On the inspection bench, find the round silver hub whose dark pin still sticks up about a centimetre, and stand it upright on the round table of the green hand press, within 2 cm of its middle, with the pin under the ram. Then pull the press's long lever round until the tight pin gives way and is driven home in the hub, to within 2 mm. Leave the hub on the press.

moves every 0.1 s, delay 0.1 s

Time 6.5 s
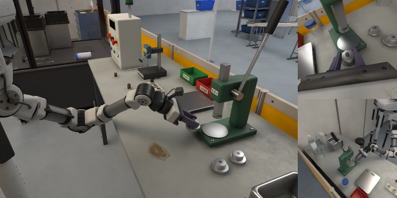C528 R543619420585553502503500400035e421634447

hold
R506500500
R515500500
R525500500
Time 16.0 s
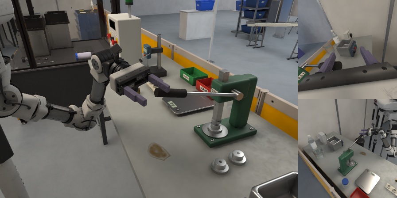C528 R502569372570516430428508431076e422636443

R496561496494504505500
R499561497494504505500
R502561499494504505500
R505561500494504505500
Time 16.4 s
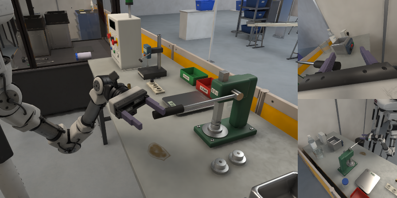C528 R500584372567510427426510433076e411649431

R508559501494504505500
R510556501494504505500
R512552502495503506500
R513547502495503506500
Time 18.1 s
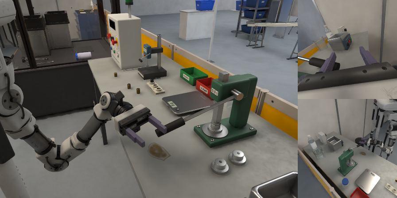C528 R502596372565510425424505435074e401658415

R502446499502496507500
R506445502502496506500
R510445504502496505500
R514445505502496504500
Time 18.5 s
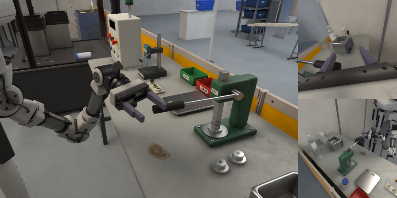C528 R502574372568519429427502431073e418641439

R517446507502495504500
R520446508502495504500
R523447509502495504500e535439514
R526449510502494504500e531442508
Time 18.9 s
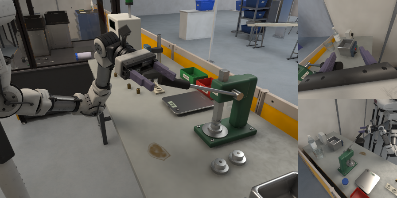C528 R510550375571526434432500427074e438610453

R530453512502494503500
R533455514503494503500
R537459516503494503500
R540462517503494503500
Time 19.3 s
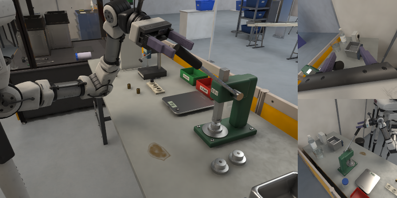C528 R521534379574531440437499422074e445593454

R544467519503494502500
R546471520502494502500
R549476521500493502500
R550479521499493503500e515470482
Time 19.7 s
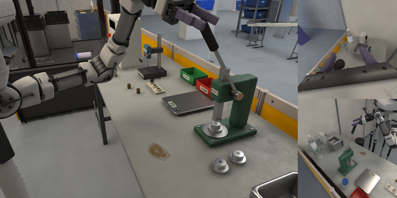C528 R538521386576536447443500418074e451575452

R552483522498492502500e515475480
R553487523498492501500e514477479
R554493524498492500500
R554499524498493499500
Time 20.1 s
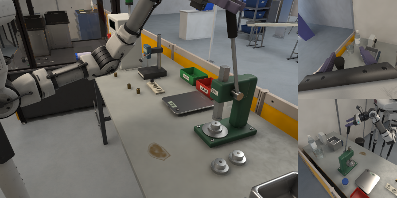C528 R559515395580537453451496413074e457564444

R554505523498494498500
R553511523498494497500
R553516523498494496500
R550520523498494496500
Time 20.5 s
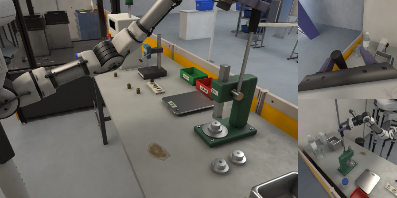C528 R580516404584534459458495410074e462557435

R540519525499495495500
R524514528499496496500
R496503529499497497500
R471493526e486522534
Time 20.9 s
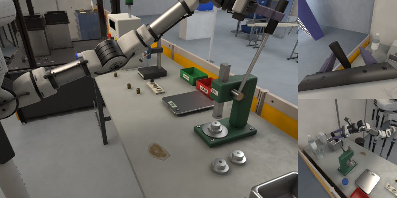C528 R593523414588529463463495407074e465555428

R460490522e483523538
R464490517e485515529
R472492512
R478493509
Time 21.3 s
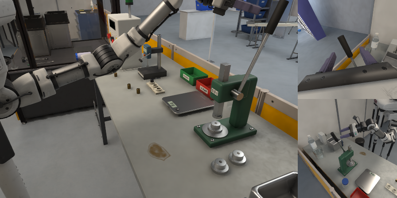C528 R579519422589528464464495407074e460562441

R487497506
hold
hold
hold
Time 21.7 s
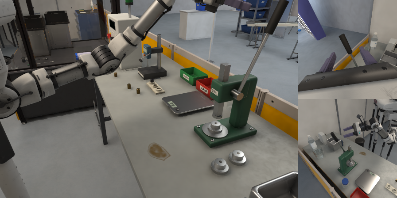C528 R575517424589528464464495407074e457564445

hold
hold
R500500500
hold
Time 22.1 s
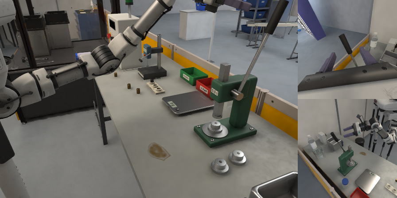C528 R575517424589528464463495407074e457564445

hold
hold
hold
hold
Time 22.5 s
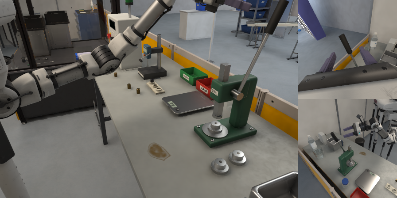C528 R575517424589528464463495407074e457563445

done
